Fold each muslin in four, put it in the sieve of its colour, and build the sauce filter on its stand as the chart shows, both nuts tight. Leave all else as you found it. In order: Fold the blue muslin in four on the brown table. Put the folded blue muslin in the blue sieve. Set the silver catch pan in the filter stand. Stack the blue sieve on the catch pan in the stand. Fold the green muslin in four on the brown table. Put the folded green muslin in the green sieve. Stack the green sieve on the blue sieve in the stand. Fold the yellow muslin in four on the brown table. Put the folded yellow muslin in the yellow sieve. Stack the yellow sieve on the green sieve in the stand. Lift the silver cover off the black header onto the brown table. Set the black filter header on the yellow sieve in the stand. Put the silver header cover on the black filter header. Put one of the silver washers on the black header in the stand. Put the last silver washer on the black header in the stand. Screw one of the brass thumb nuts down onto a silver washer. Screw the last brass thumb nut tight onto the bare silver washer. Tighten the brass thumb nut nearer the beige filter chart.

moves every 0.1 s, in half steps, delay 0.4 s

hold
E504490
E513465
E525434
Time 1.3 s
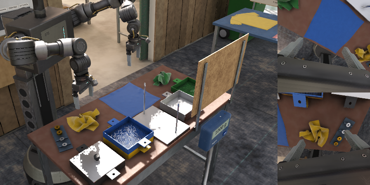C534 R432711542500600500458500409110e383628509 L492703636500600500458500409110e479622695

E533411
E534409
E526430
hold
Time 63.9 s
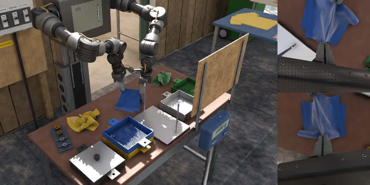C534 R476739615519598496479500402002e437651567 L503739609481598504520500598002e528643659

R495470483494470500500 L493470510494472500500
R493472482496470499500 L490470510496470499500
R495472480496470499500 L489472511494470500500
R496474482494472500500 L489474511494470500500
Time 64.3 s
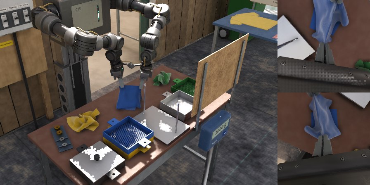C534 R475732611520598498497499400002e435641563 L502732610481598499503501600002e533640664

R496476484494470500500 L489478511494470500500
R496478484493470499500 L489480511494470500500
R496482484494470497500 L489482511496472499500
R496484484493472496500 L487484510494472497500
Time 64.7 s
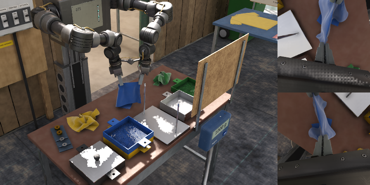C534 R474726607520598499517496402002e432636559 L501726612482598492483505598002e537639670

R497484483493472496500e487480490 L486484508493472496500
R499484484493472496500e486480491 L486486508493472496500
R499486487493472496500e485482490 L486486508493472496500e497490497
R497490489493470496500 L484490510493470496500
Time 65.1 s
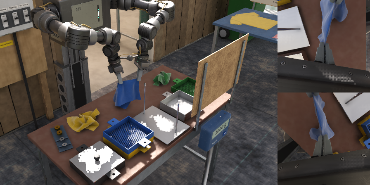C534 R473722604521598499537491407002e429632557 L498722614485598485463509593002e540638674

R500486486493470496500 L484486507493472496500
R499492487493472496500 L482492510494472497500
R500494489494478497500 L484494507496478496500e490488481
R500496492497484497500 L487496504497482497500e489482480
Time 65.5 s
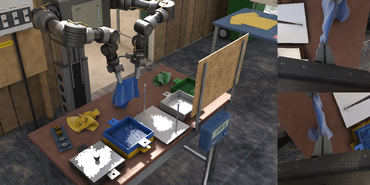C534 R473719601524597499553486417002e426629555 L496720616491597478447514583002e540638675

R501498496499490499500 L494498503499490499500e493484487
hold
hold
hold
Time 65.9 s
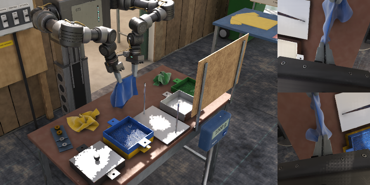C534 R473717599527596499567481429002e423627553 L493718617499596473433519572002e539636673

R499500501
hold
hold
hold
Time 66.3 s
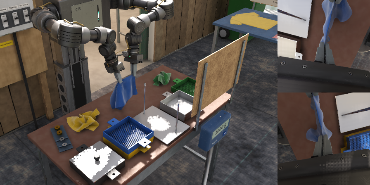C534 R473717598528596500570480432002e422627552 L492717618500596472430520568002e538634671

hold
hold
hold
hold
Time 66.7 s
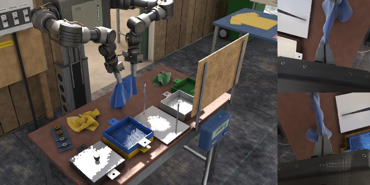C534 R473717598528596500570480432002e422627552 L492717618500596472430520568002e538634671

R500498500
R500492500 L500492500
R500484500 L500484500
R500474500 L500472500499500499500e496464496
R499466501 L499464501e493444496
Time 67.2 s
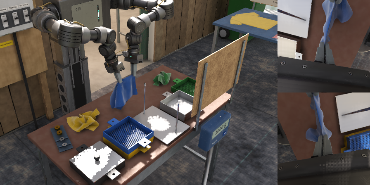C534 R473717598528596500570480432002e422627552 L492717618500596472430520568002e538634671

R499462501 L499458501e493444499
R499464501499500499500 L499462501
R500468500 L500466500
R500478500 L500476500
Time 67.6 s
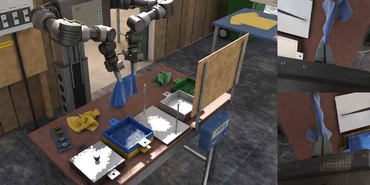C534 R473714598528596500570480432002e422625552 L492715618501596472430520568002e538631671

R500488500 L501486501
hold
R500498500
hold
